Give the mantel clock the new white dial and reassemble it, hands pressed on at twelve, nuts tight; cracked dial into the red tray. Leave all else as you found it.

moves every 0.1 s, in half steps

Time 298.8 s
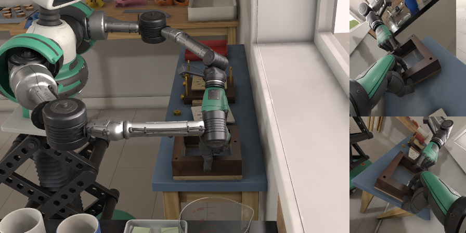C528 R510666488495599512508489599015t517525608i517565609m507545563r490543556l478542551e432614458 L513665526493599488508513599014t518475608i518435610m506455563r490457556l478458551e474610623

R498474501t499490499i499511499m500499505r500499502 L500478503t499507500i499492499m500501506r500503503
R497454503500502500500t498487504i498514502m500500506r500499505l501498505e492478494 L501460504t499504498i499495498m500502507r500502506l501502505
R483446511497518500500t498487511i498516510m500500506r500499504l501499504 L501456517t499499498i499498499m500501507l501501504
R468450521494538502500t499488515i499512515m500500506r500499506 L502464537502500499500t500498499m500500505r500500503l501502504
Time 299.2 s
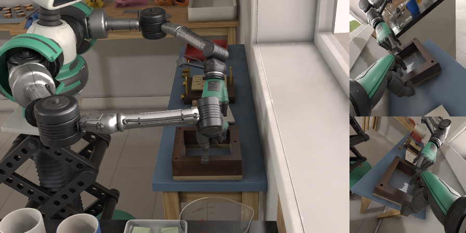C528 R508657490496599511517490598040t515510616i515584616m507544570r490541560l479540555e429610456 L514658528494599488508512599021t517479607i517428608m506457571r490460562l479461555e474607625

R453456534491556502500t500494510m500499505r500499505l501498503 L504476561506500498500r500500502l500500504
R442462543491566502500i500503505r500499505 L506486581507500496500r500500502e498476567
R438464547493572501500t500499501r500500502l500499502 L507492593509500495500m500500501r500500502e494476573
R437464550494572502500r500500501l500500501 L507492596509500495500r500500502l500500501e491480573
